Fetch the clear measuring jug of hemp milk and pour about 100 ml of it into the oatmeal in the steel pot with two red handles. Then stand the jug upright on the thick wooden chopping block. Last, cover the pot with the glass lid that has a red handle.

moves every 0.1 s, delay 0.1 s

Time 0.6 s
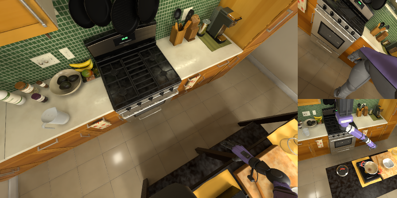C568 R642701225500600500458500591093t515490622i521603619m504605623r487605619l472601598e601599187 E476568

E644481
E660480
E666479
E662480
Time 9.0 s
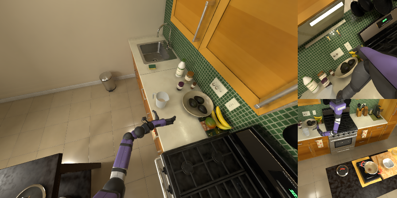C558 R528671331536522591593487467093t514463605i521630599m504632603r487633600l468624576e460648222 E555558

R499459542508495505500
R498463535507495504500
R498467529505496503500
R499473523504496502500
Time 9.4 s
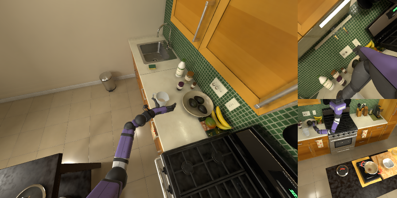C558 R527656347529515595596496471093t514463605i521630599m504632603r487633600l468624576e462645232 E555558

R499478518504497501500
R499485511503498501500
R499491507
R500496503
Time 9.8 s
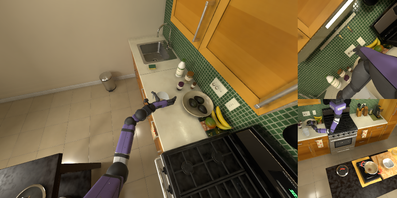C558 R526646355524511596597500476093t514463605i521630599m504632603r487633600l468624576e462643238 E555558

hold
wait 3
R500501500
R500504500e500504499
R500508500e500509499
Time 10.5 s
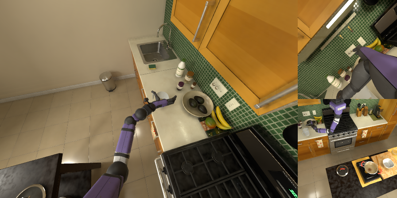C558 R526646355524511596597500476093t514463605i521630599m504632603r487633600l468624576e463643238 E555558

R500514500e500515499
R500518500e500519500
R500522500e500522500
R500526500e500523499
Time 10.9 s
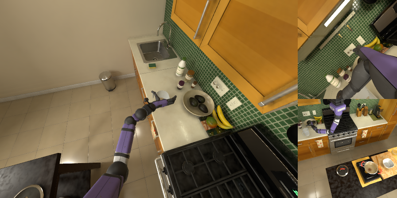C558 R526646355524511596597500476093t514463605i521630599m504632603r487633600l468624576e463643238 E555558

R500528500e500523499
R500527500e500523499
R500524500e500523500
R500522500e500523500
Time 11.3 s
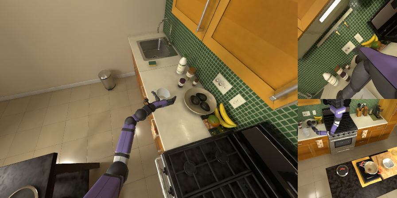C558 R526648355524510596597500476093t514463605i521630599m504632603r487633600l468624576e463643238 E555558

R500522500e500523500
R500523500e500523500
R500524500e500523500
R500522500e500523500
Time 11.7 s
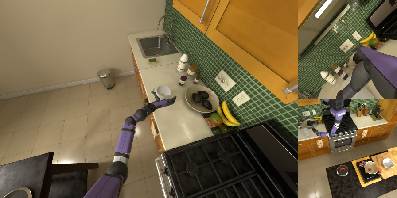C558 R526648355524511596597500476093t514463605i521630599m504632603r487633600l468624576e463643238 E555558

R500522500e500523500
R500523500e500523500
R500523500e500523499
R500522500e500523500
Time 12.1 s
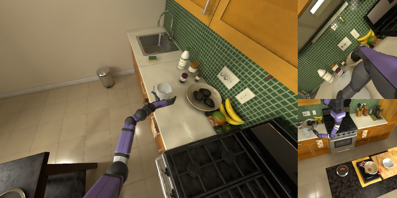C558 R526648355524511596597500476093t514463605i521630599m504632603r487633600l468624576e463643238 E555558

R500522500e500523500
R500523500e500523500
R500524500e500523500
R500523500e500523500
